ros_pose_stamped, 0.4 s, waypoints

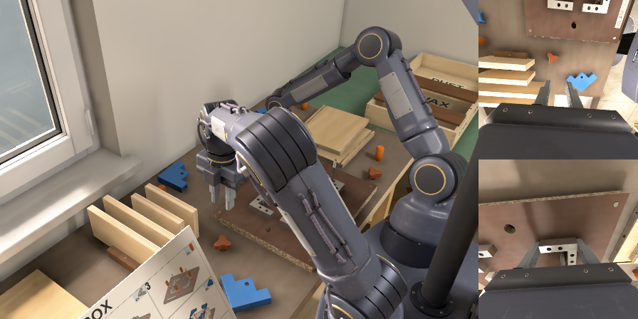R 479 -258 29, -24 0 -97, 0 -100 0, 72. L 443 119 190, 0 0 -100, -100 1 0, 31. Base. Camera -63 738 908, 48 -64 -60, -80 -60 1
right_pose: {position: {x: 0.4787, y: -0.2578, z: 0.0288}, orientation: {x: 0.993, y: 0.001, z: -0.121, w: 0.001}}
right_gripper: {position: 0.0717}
left_pose: {position: {x: 0.4426, y: 0.1185, z: 0.1902}, orientation: {x: 0.702, y: -0.712, z: 0.002, w: 0.000}}
left_gripper: {position: 0.0305}
base: {forward: 0.0000, left: 0.0000, turn_left: 0.000}

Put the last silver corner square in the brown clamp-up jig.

right_pose: {position: {x: 0.4786, y: -0.2577, z: 0.0290}, orientation: {x: 0.992, y: -0.003, z: -0.125, w: -0.001}}
right_gripper: {position: 0.0865}
left_pose: {position: {x: 0.4421, y: 0.1192, z: 0.1906}, orientation: {x: 0.702, y: -0.712, z: 0.003, w: 0.002}}
base: {forward: -0.0003, left: -0.0001, turn_left: 0.000}
